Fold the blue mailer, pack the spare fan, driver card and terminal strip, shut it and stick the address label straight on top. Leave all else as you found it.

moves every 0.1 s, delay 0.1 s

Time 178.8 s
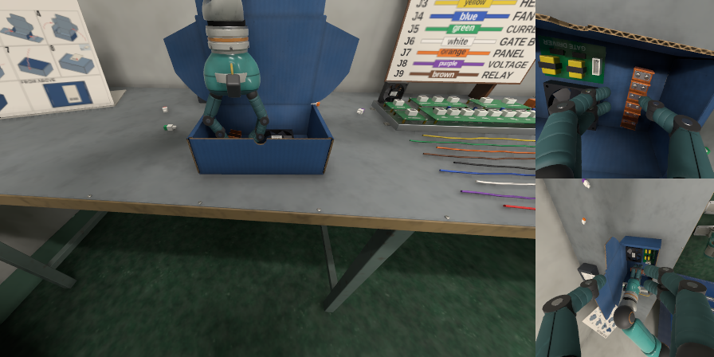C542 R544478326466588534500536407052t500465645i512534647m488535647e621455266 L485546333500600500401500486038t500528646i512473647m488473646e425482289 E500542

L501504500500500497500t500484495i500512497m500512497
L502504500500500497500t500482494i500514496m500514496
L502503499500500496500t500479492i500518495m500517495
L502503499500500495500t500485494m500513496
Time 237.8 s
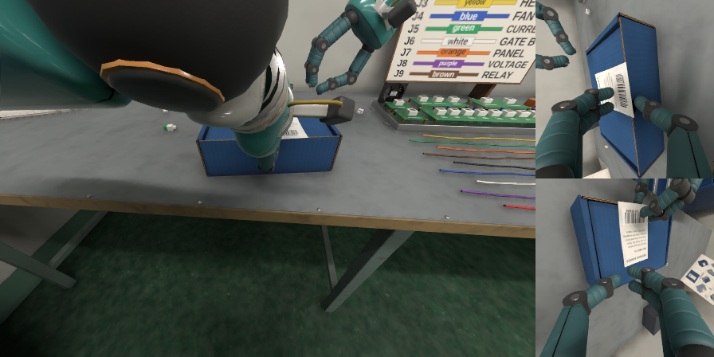C542 R524520343439579495421439494008t500487646i512512647m488512647e600465284 L503534317516560578488580441027t500522644i512478645m488478645e419501280 E500542

Li500502500m500502500
Lt500498500i500502500m500502500
Lt500498500i500502500m500502500
Lt500497500
Lt500503501i500498501m500498501
hold
Lt500504501
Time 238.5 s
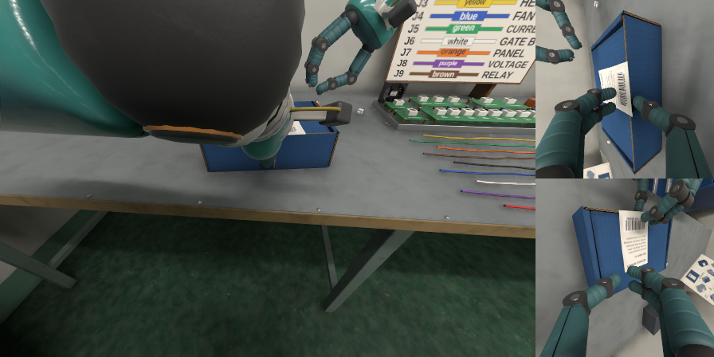C542 R524520343439579495421438494008t500487646i512512647m488512647e600464284 L503534318514556582491583445023t500520644i512480645m488480645e420503280 E500542

Lt500502501
hold
Lt500499500
Lt500499500
hold
L500499499
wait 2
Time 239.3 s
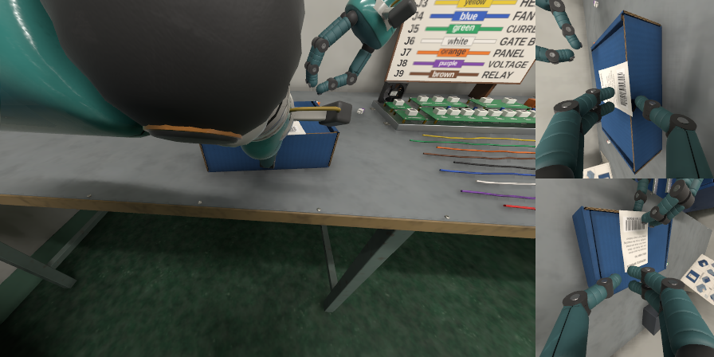C542 R524520343439579495421438494008t500487646i512512647m488512647e600465284 L503534318514556582491583445028t500523646i512478646m488478646e420503280 E500542

hold
R498509498
R496517496 L499500500
R495519496e499507500 L498500499
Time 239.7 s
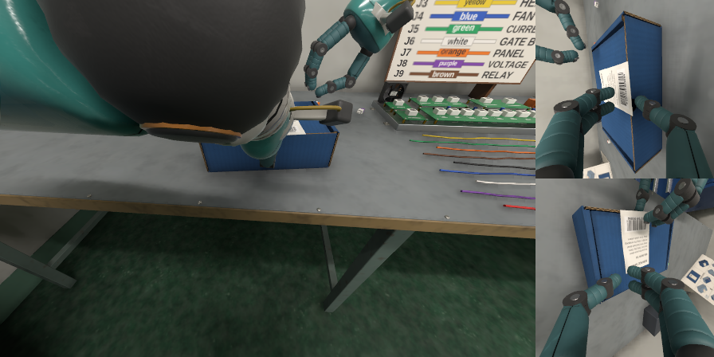C542 R523523343439579495421439494008t500487646i512512647m488512647e600465284 L503534318514556582491583445028t500523646i512478646m488478646e420503280 E500542

R497515498e499504500 L498499499
R499512498 L497498500
R500509499500501500500 L497497501
R500506500 L498496501
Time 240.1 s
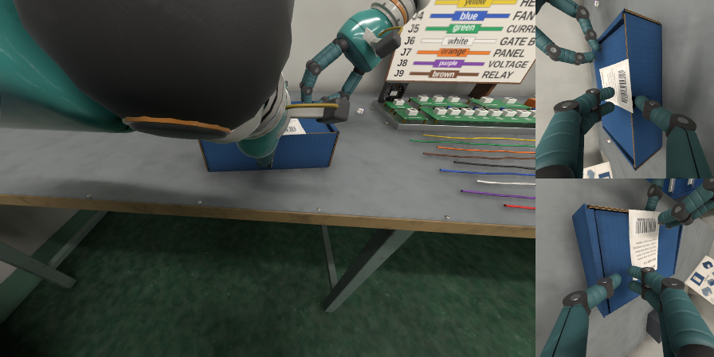C542 R522529342439579495421438494008t500487646i512512647m488512647e599468284 L502533318514556582491583445028t500523646i512478646m488478646e419503280 E500542

R500503500500500500500 L499496502
L500496503
R499501500t500497501 L500496504
L500496503
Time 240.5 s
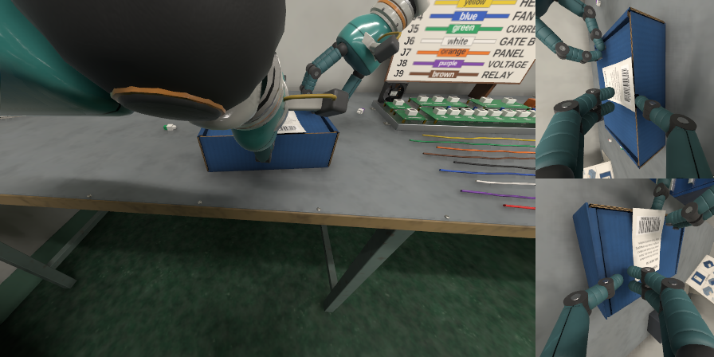C542 R522530342439579496421438494006t500489645i512512647m488512647e599469284 L501532319514556581491583444029t500524646i512478646m488478646e419502280 E500542

Rt500496501 L500495503
L500496502
Rt500495502 L500496502
L499496503
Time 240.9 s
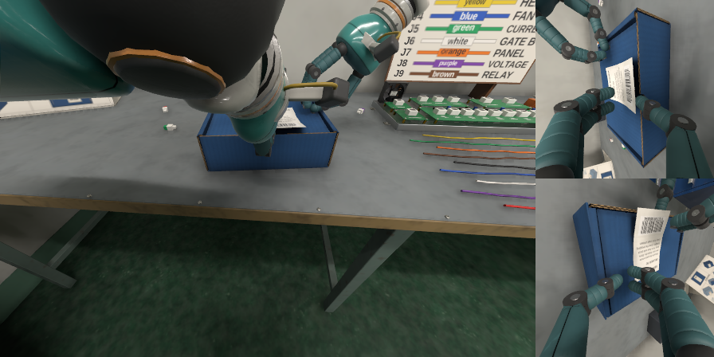C542 R522530342438579496421438494006t500489644i512512647m488512647e599469284 L501530320514556582491583444028t500523646i512478646m488478646e419501280 E500542

Rt500495502 L499496504
Rt500495502 L500497505
Rt500494502 L500497506
L500498505
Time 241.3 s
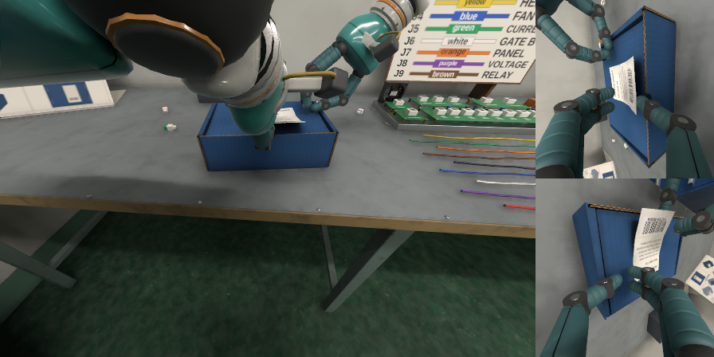C542 R522530342438579496422438494007t500488645i512512647m488512647e599469284 L501528321514556582491583444028t500523646i512478646m488478646e419500281 E500542

hold
L500500500
hold
Rt500494503
Rt500493503
hold
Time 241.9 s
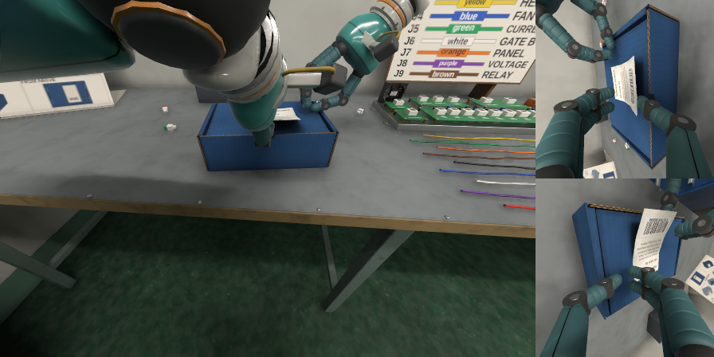C542 R522529342438579496422438494007t500488645i512512647m488512647e599469284 L501528322514556582491583445028t500523646i512478646m488478646e418499281 E500542

hold
L500501500t500497499i500502500m500502500
L500502500t500494498i500503499m500503499
Rt500493502 L500503499t500496500i500502500m500502500
L500503499t500496500i500504500m500504500
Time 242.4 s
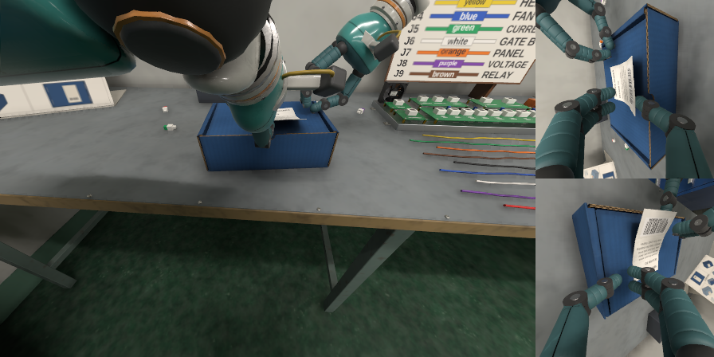C542 R522529342438579496422438494007t500488645i512512647m488512647e599469284 L501529322514556582491583445023t500520645i512480646m488480646e418500281 E500542

L500503499t500497501i500503501m500503501
L500503499t500496501i500504501m500504501e500498500
Rt500493502 L500503499t500496500i500504500m500504500
L499502499t500495500i500505500m500505500
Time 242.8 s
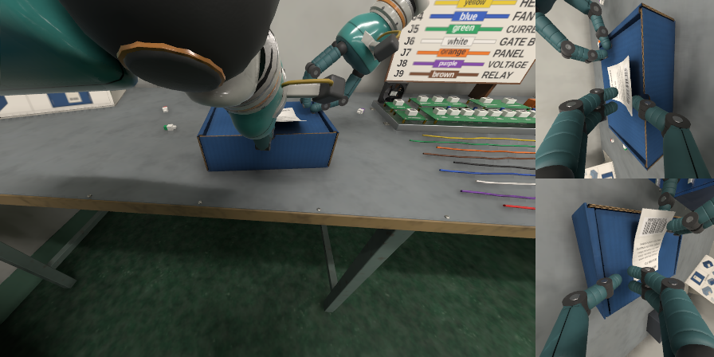C542 R522529342438579496422438494008t500487645i512512647m488512647e599469284 L501530321514556582491583445016t500516646i512483647m488483647e418500281 E500542

Rt500493502 L499504499t500494500i500506500m500506500
L500503499i500505500m500505500
Lt500495500i500505500m500505500
L500500500t500495500i500506500m500506500
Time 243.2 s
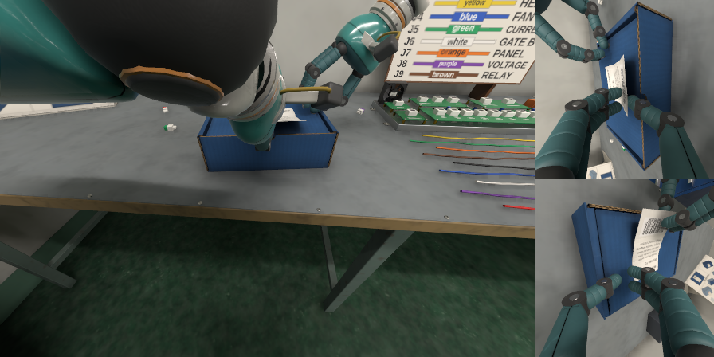C542 R522530342438579496422438494008t500487645i512512647m488512647e599469284 L501531321514556582491583445004t500510646i512489647m488489647e418500280 E500542

Li500505500m500505500
Lt500497499i500502499m500502499
Lt500487493i500509495m500509495
Lt500478486i500516491m500516491
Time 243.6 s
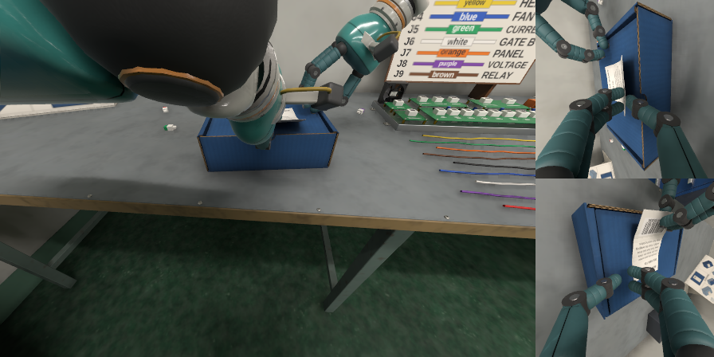C542 R522530342438579496422438494008t500487645i512512647m488512647e599469284 L501531321514556582491583445000t500507646i512492647m488492647e418501280 E500542

Lt500475484i500520489m500519490
hold
Li500521489m500519490
Rt500492503
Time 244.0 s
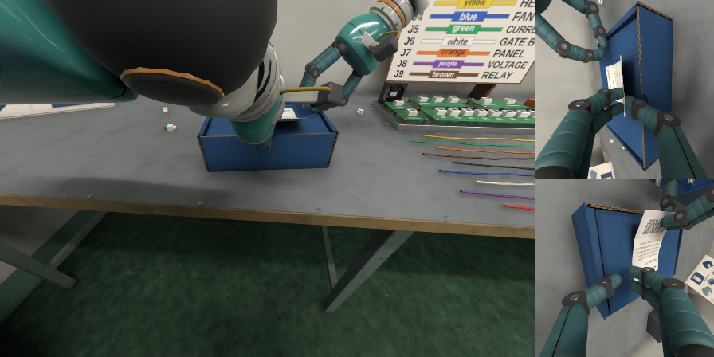C542 R522530342438579496422438494008t500487645i512512647m488512647e599469284 L501531321514556582491583445000t500505644i512493646m488494646e418501280 E500542

hold
L500499500
L500494503
L499488506
Rt500493503 L499486508
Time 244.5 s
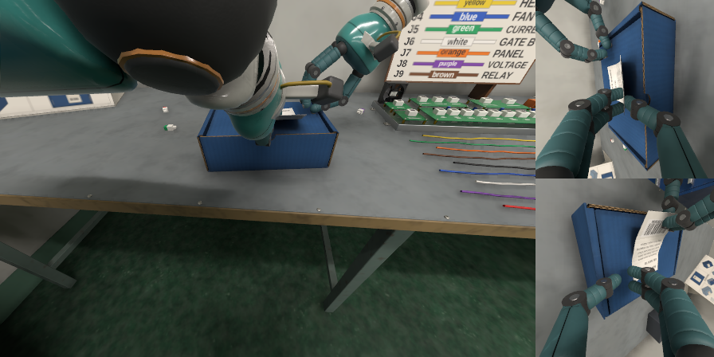C542 R522529342438579496422438494008t500487646i512512647m488512647e599469284 L501529322514556582491583445000t500505644i512493646m488494646e418500281 E500542

L499486509
L499487510
L500486510
L500487509
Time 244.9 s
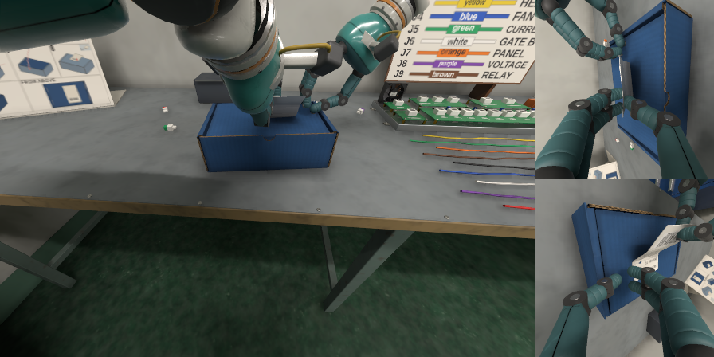C542 R522529342438579496422438494008t500487646i512512647m488512647e599469284 L500524326514556581491583444000t500505644i512493646m488494646e418497282 E500542

Rt500492502 L499487508e500489505
L499488508
L499491508
L499494509t500481488m500520489
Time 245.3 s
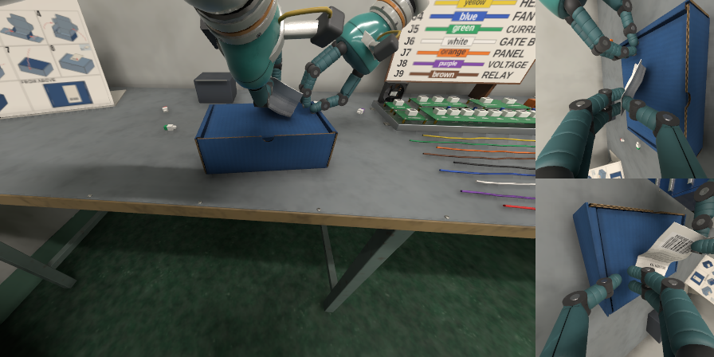C542 R522529342438579496422438494008t500487646i512512647m488512647e599469284 L500519330514556581491583444000t500503643i512493646m488493646e417493284 E500542

L500494508t500482490i500519490m500519491
L500496505t500487493i500515492m500514493
hold
Lt500487493
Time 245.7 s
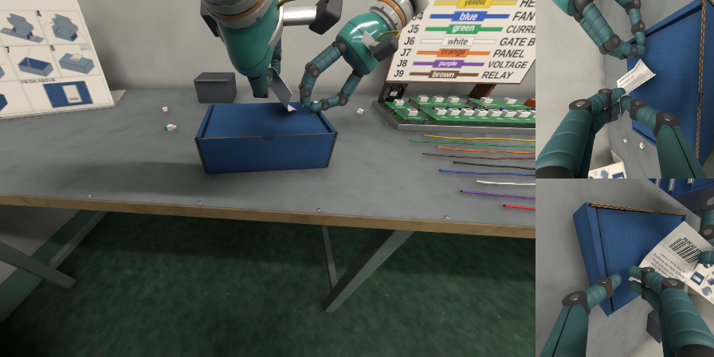C542 R522529342438579496422438494008t500487645i512512647m488512647e599469284 L500517332514556582491583444000t500503643i512493646m488493646e417491285 E500542

Li500516492
hold
Rt500493502
hold
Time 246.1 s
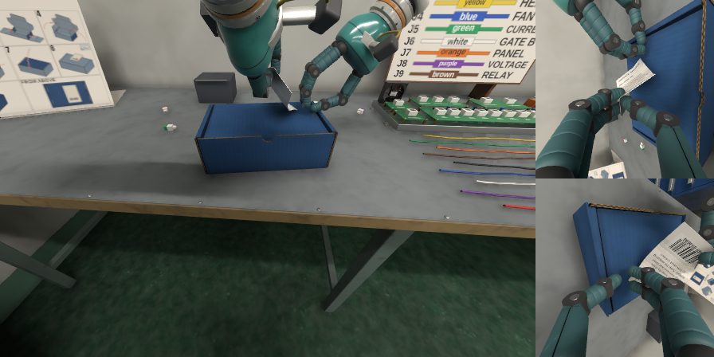C542 R522529342438579496422438494008t500487645i512512647m488512647e599469284 L500517332514556582491583445000t500503643i512493646m488494646e417491285 E500542

hold
L495503493499496496500
L490506487498492491500
L488507484497491489500
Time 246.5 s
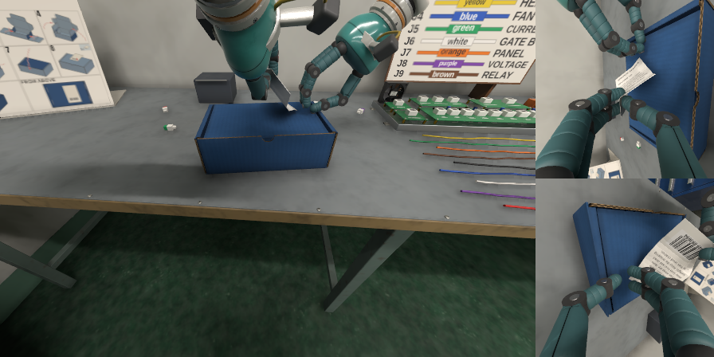C542 R522529342438579496422438494008t500487645i512512647m488512647e599469284 L498518330513556581497582443000t500503643i512493646m488494646e417492284 E500542

L488507485497491489500
L490509485497491489500e493514490
L491511486498491490500t500488494m500514493
L493512487498490490500
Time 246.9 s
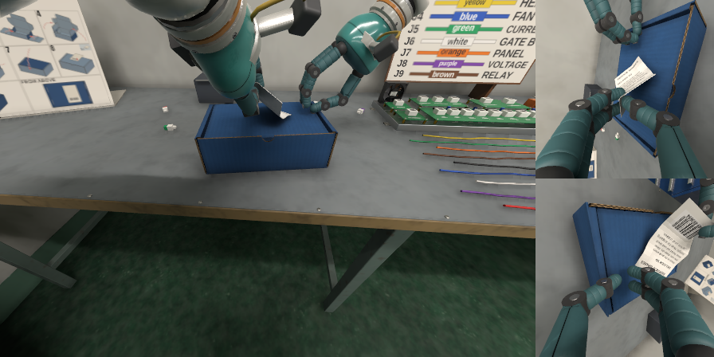C542 R522529342438579496422438494008t500487645i512512647m488512647e599469284 L494521323512558581518579441000t500503643i512493646m488494646e413499279 E500542

L494512488497490490500
L495512490497492491500
Rt500494502 L495512491498493493500
L496512492498494494500
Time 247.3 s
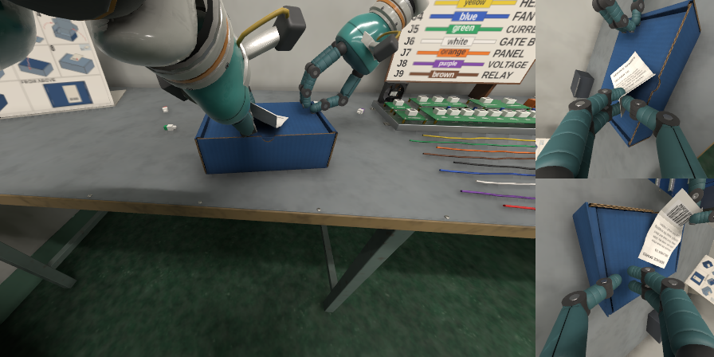C542 R522529342438579496422438494008t500487645i512512647m488512647e599469284 L491527318509559580537573442000t500504644i512493646m488494646e412507274 E500542

L497512494498494495500
L498507497499496497500
L500503499
hold
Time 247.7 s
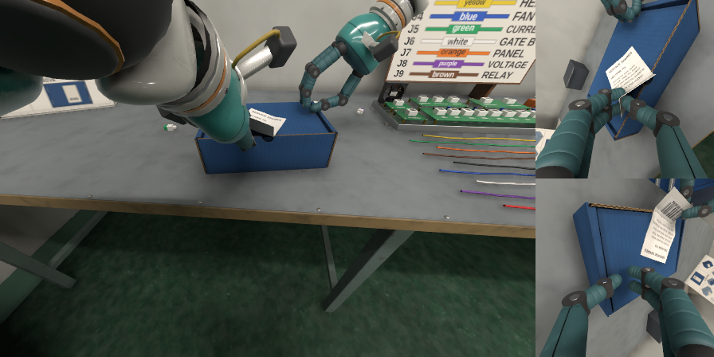C542 R522530342438579496422438494008t500487645i512512647m488512647e599469284 L489530316507560580545569444000t500503644i512493646m488494646e412511271 E500542

Li500517491
Rt500494503
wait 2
L499499501t500494497i500509496m500508496
Lt500499500i500501500m500501500
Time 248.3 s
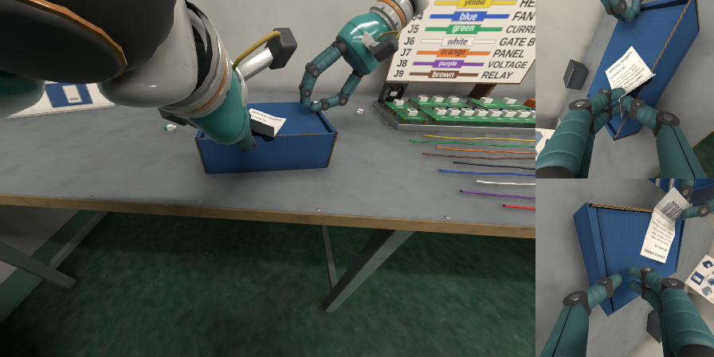C542 R522529342438579496422438494007t500488646i512512647m488512647e599469284 L490530316507560580545569444000t500504644i512493646m488494646e412512271 E500542

Rt500493502 L499498502t500502500i500498500m500498500
L499498502t500501500i500499500m500499500
L499498502t500501499i500499499m500498499
L499498501500501500500i500501500m500500499
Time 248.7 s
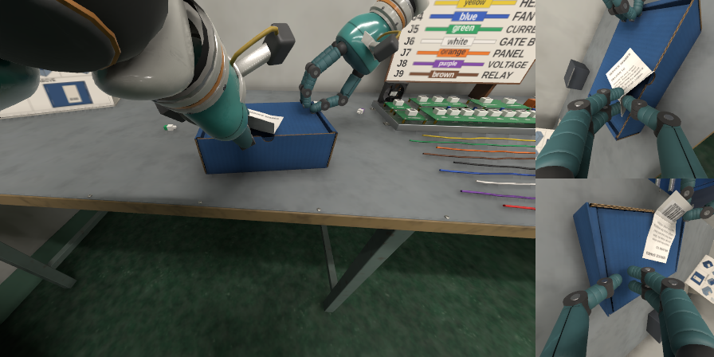C542 R522529342438579496422438494007t500488646i512512647m488512647e599469284 L489530316507560580545569444000t500505644i512491647m488492646e412511271 E500542

L499498501501505502500t500509500i500493499m500493500e492492502
Rt500493502 L500499502502509504500t500509501i500495500m500495501
L500499502502512507500t500514502i500493500m500493501
L501499501503514508500t500512502
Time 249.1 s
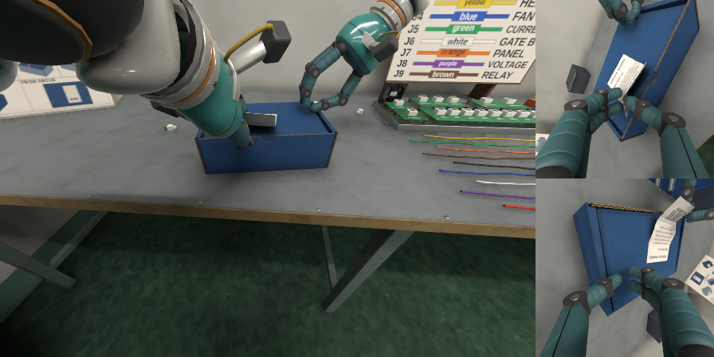C542 R522529342438579496422438494008t500487645i512512647m488512647e599469284 L489529317511559580539571442007t500511644i512487646m488488646e409508271 E500542

L501499501503514508500t500513501i500496500m500495500
L502499501503514508500t500513502i500496500m500495500
L503500501503515508500t500512502e486483502
L502500501504515507500t500506501i500497500m500497500
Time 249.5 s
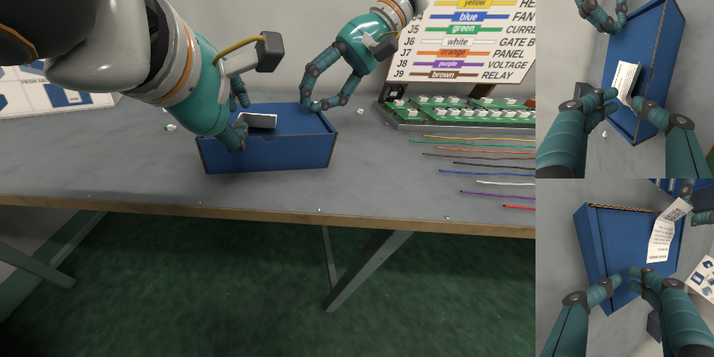C542 R522530342438579496422438494008t500487645i512512647m488512647e599469284 L489528318520557579518578439021t500521644i512482646m488483647e403503272 E500542

L501499500505515507500t500497500
L502499499505515507500t500498500i500499500
L502499500505514507500t500495499i500502499m500502499
L502500500505514507500t500498500i500498500m500498500
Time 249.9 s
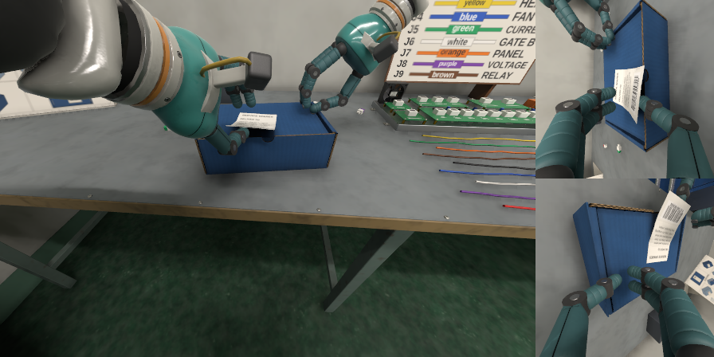C542 R522530342438579496422438494008t500487645i512512647m488512647e599469284 L490528317532555577495582443028t500525646i512480646m488480647e397497272 E500542

L502500500505515507500e488482500
L501499500505514506500
L500500500503508504500
hold
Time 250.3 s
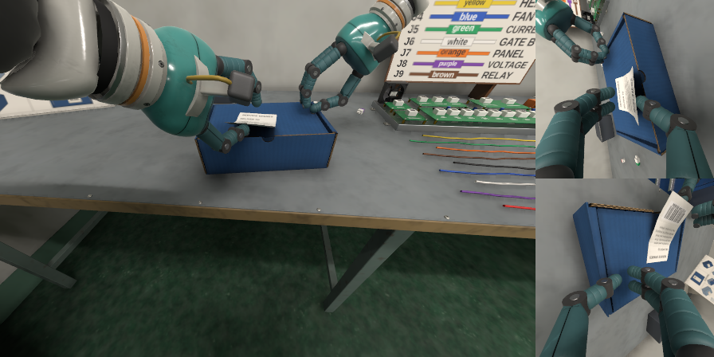C542 R522530342438579496422438494008t500487645i512512647m488512647e599469284 L491527317542553574476585453028t500523646i512478646m488479646e392490271 E500542

Rt500494502
hold
hold
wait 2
L501501496499497500500
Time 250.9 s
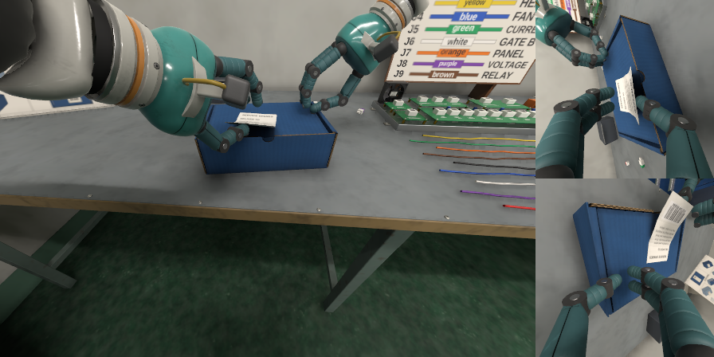C542 R522530342438579496422438494008t500487645i512512647m488512647e599469284 L491527317543553573474585454028t500523646i512478646m488478647e392489271 E500542

L502503491498494501500
L503505489498493501500
L502506490499492501500
L502507492499492501500
